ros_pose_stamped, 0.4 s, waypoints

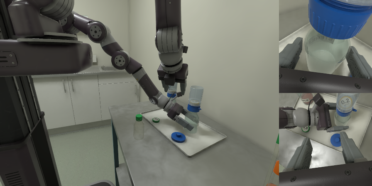R 456 -161 250, 45 38 -80, 64 -77 -1, 58. L 597 -140 53, 59 -68 -44, -76 -65 -1, 90. Base. Camera 144 -584 406, 33 88 -33, 94 -35 1
right_pose: {position: {x: 0.4565, y: -0.1615, z: 0.2499}, orientation: {x: -0.893, y: -0.323, z: -0.293, w: 0.110}}
right_gripper: {position: 0.0582}
left_pose: {position: {x: 0.5973, y: -0.1403, z: 0.0526}, orientation: {x: 0.770, y: -0.354, z: 0.484, w: 0.219}}
left_gripper: {position: 0.0899}
base: {forward: 0.0000, left: 0.0000, turn_left: 0.000}

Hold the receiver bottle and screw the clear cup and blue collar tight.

right_pose: {position: {x: 0.4563, y: -0.1614, z: 0.2500}, orientation: {x: -0.893, y: -0.323, z: -0.293, w: 0.109}}
left_pose: {position: {x: 0.5974, y: -0.1398, z: 0.0523}, orientation: {x: 0.770, y: -0.354, z: 0.484, w: 0.219}}
left_gripper: {position: 0.0579}
base: {forward: 0.0000, left: -0.0001, turn_left: 0.000}
